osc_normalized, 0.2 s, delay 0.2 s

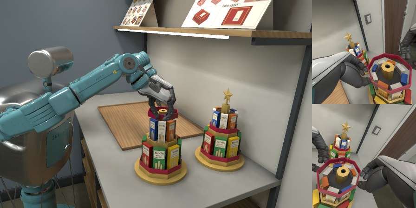R 678 -149 268, 5 26 -96, 99 -13 2, 15, tips 14 33 124, 21 63 125, 4 63 125. L 672 -15 257, 8 -41 -91, -97 -23 2, 17, tips 15 -31 125, 21 -63 125, 4 -63 126. Base. Camera 772 -906 568, -14 94 -32, 99 16 3

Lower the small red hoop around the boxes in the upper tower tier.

[0.002, -0.004, -0.022, 0.000, 0.000, 0.000, 0.67, 0.000, 0.000, 0.000, 0.000, 0.000, 0.000, 0.000, 0.000, 0.000, -0.001, -0.001, -0.024, 0.000, 0.000, 0.000, 0.62, 0.000, 0.000, 0.000, 0.000, 0.000, 0.000, 0.000, 0.000, 0.000, 0.000, 0.000, 0.000]
